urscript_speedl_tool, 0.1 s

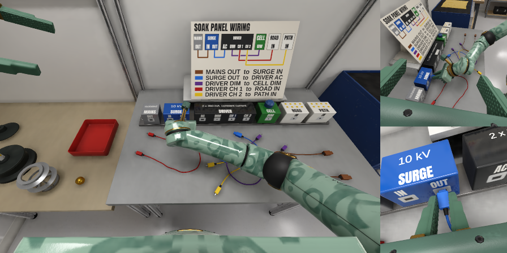R -32 508 420, 2 65 76, 100 0 -2, 17. L -287 132 299, 89 39 23, 16 22 -96, 110. Base. Head 0 52. Camera 564, 0 79 62, 100 0 0

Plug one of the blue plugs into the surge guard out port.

speedl(in_tool([0.013, -0.001, 0.015, 0.00, 0.00, 0.00]), a=5) # right
rq_move(255) # right
speedl(in_tool([0.000, 0.000, 0.000, 0.00, 0.00, 0.00]), a=5) # left
rq_move(0) # left
set_base([0.000, 0.000, 0.00])
set_head([0.00, 0.00])
